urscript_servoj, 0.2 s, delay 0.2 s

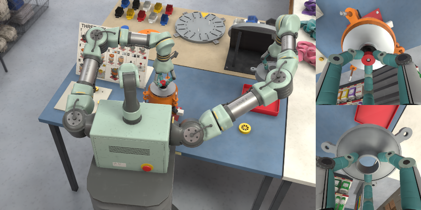R joints 139 60 -129 62 -121 132 -123, 460 -570 1145, 0 0 -100, -32 -95 0, 43, tips 0 -30 145, 25 14 145, -26 14 145. L joints 112 2 -97 91 -99 101 -40, 433 -75 1040, 0 0 -100, -9 -100 0, 20, tips 0 18 145, 16 -9 145, -16 -9 145. Torso joints 341. Base. Camera -789 -188 2211, 67 8 -74, 11 -99 0
servoj([2.4212, 1.0434, -2.2523, 1.0791, -2.1043, 2.2985, -2.1543]) # right
rq_move(178) # right
set_thumb([0.000, -0.030, 0.145]) # right
set_index([0.025, 0.014, 0.145]) # right
set_middle([-0.026, 0.014, 0.145]) # right
servoj([1.9550, 0.0432, -1.6979, 1.5956, -1.7346, 1.7593, -0.7005]) # left
rq_move(218) # left
set_thumb([0.000, 0.018, 0.145]) # left
set_index([0.016, -0.009, 0.145]) # left
set_middle([-0.016, -0.009, 0.145]) # left
set_torso([0.341])
set_base([0.000, 0.000, 0.0000])

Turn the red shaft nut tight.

servoj([2.4228, 1.0431, -2.2526, 1.0806, -2.1049, 2.2997, -2.1537]) # right
rq_move(204) # right
set_thumb([-0.001, 0.007, 0.124]) # right
set_index([-0.011, -0.009, 0.118]) # right
set_middle([0.017, -0.015, 0.108]) # right
servoj([1.9579, 0.0472, -1.7001, 1.5988, -1.7286, 1.7537, -0.7993]) # left
rq_move(245) # left
set_thumb([0.000, -0.005, 0.131]) # left
set_index([-0.015, 0.008, 0.122]) # left
set_middle([0.015, 0.008, 0.121]) # left
set_base([0.000, 0.000, -0.0004])
